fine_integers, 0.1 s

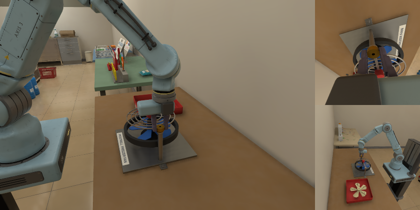R 521 -168 139, 0 0 -100, -100 6 0, 25. Base. Camera 356 -621 429, 28 87 -41, 95 -31 -2
52071,-16766,13850,-21486,22857,-13,2491,0,0,0

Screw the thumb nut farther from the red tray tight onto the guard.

52002,-17259,13750,-16383,26756,-27,1609,2,-11,1
